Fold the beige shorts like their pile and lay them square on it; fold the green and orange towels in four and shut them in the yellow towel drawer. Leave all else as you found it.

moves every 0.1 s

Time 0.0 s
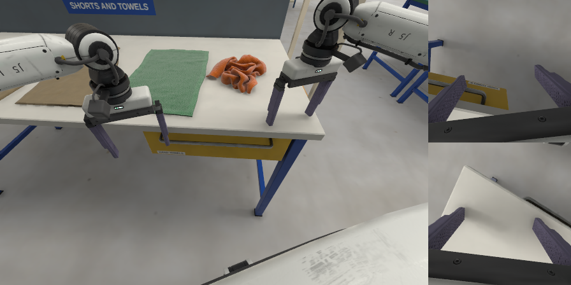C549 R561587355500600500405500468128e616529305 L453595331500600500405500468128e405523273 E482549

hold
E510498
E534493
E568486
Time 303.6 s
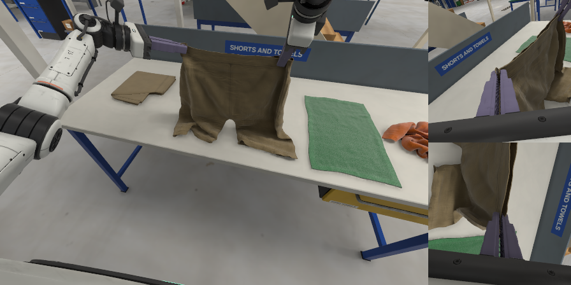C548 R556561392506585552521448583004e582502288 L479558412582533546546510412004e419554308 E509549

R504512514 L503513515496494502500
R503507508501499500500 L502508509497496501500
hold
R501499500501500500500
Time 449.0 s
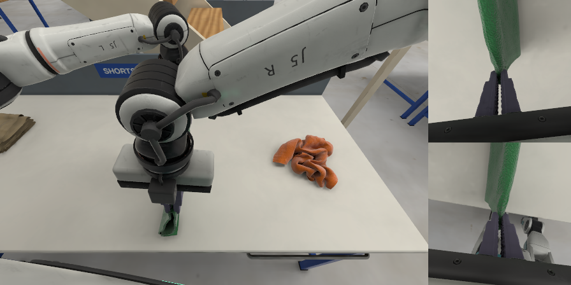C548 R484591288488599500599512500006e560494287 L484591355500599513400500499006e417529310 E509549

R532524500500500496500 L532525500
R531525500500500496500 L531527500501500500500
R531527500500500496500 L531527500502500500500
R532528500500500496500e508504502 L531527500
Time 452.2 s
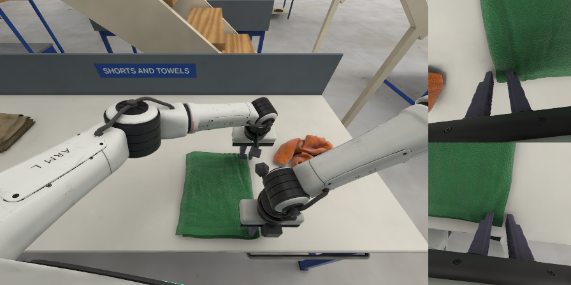C548 R535635288500600500600500500024e591518292 L534636355500598520400500499024e469552309 E509549

R504500500 L504500501
R507500500e513506496 L507501500
R508500500e517509495 L509501499
R508500500e515507495 L509500500
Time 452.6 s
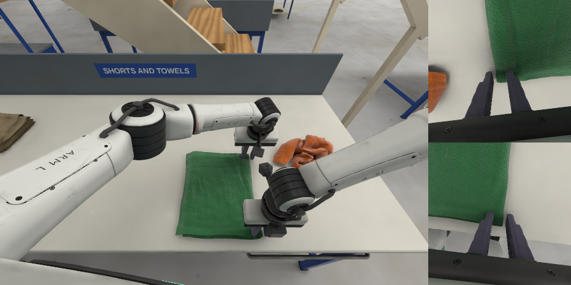C548 R537636288500600500600500500024e595520290 L536636356500598520400500499024e472553308 E509549

R508500500e513505495 L509500500
R508500500e512505495 L508500500
R506494500e515505493 L506495500
R504489500e516505492 L504489500
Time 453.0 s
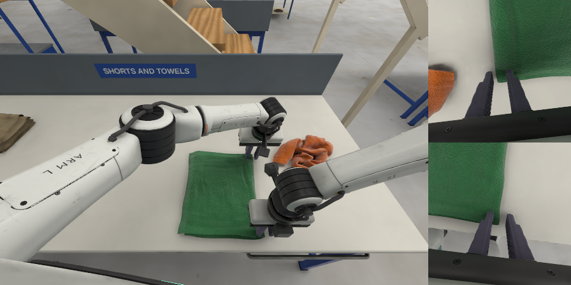C548 R540635288500600500600500500024e601523288 L540635356500598520400500499024e476552306 E509549

R502486500e516503492 L503485500
R504485500500499501505e513498491 L502485500500499500504
R512481501502496502500 L503486496501494498500
R521475502505493503511 L505486492501489495508
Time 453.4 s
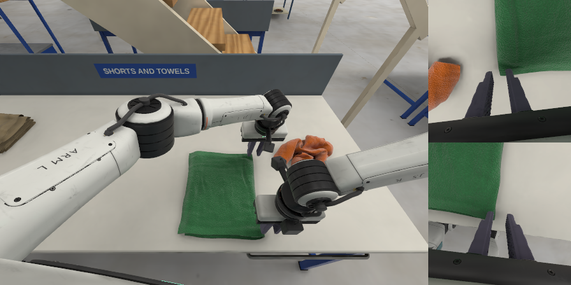C549 R543628288499600502600501503029e608521282 L541629355500598521400501496024e475549307 E509549

R525473501507491504500e543492460 L505486490501487494500
R525473501507490504505e544498454 L505486490501486494510
R525473502507491504500e539500450 L505487489501486493500
R525472502507491504505e538506443 L505486490501486493504
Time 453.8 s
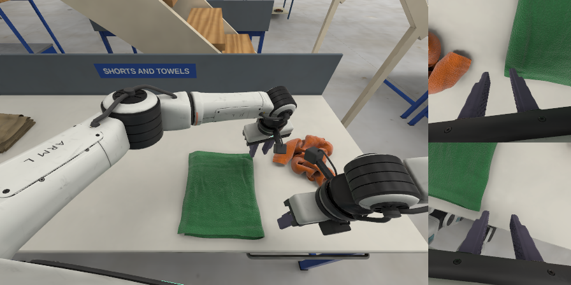C548 R554615289491599512598507517040e627519263 L543623350505597523404511476037e469547310 E509549

R525473501507491504500 L504486490501486494500
R526473501507490504505 L505486490501487494504
R525473502507490504500 L505487490501487494500
R522474501506491503500 L505488491501487494500
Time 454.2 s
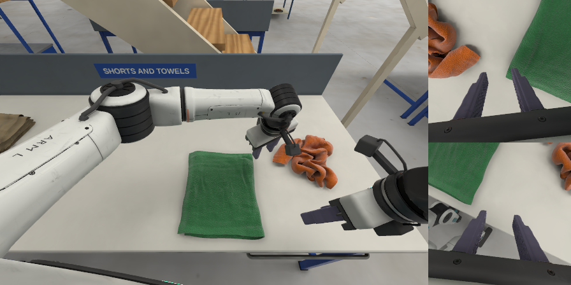C548 R565603290482596520594511532050e639524236 L546617346510596527412521457045e466545311 E509549

R514484500503495502500 L503492494501492496500
hold
hold
R500501501500500499500
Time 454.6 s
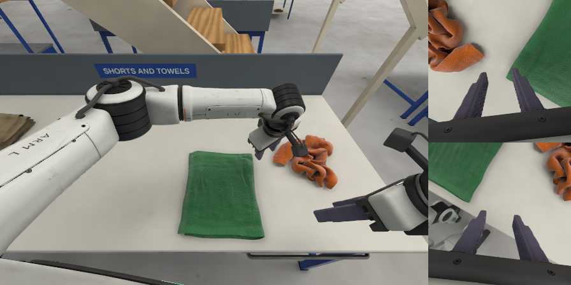C548 R568599290479595522592512537050e641527227 L546615345511595529416524451045e465544312 E509549

hold
hold
hold
hold
R503502503500504501500
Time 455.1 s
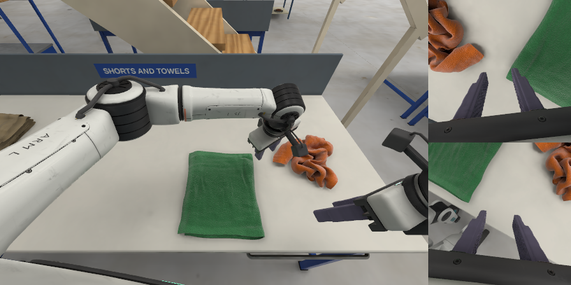C548 R569599290480595522592511537050e640527228 L546615345511595528416524451045e465544312 E509549

R506503506499507501500
R508504507498509501500
R508504507498510500500
R508504507498510500500
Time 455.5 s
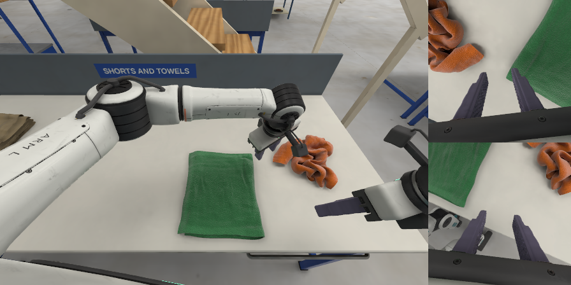C548 R571601293481596523596513524050e640527228 L546615345511595528416524451045e465544312 E509549

R508504507499510501500
R509505508499511501500
R510506509498513501500
R510506510498513501500
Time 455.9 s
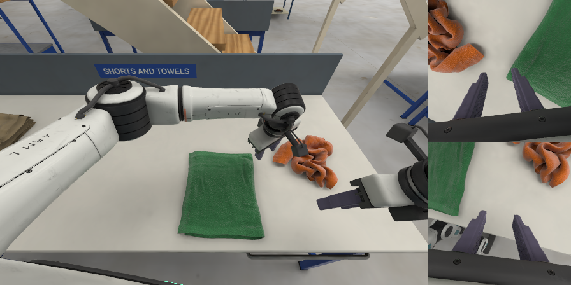C548 R575603296484596523599515507050e640527230 L546615345511595528416524451045e465544312 E509549

R510506510498514501500
R511506510497515501500
R512506511497515501500
R513507512498516501500
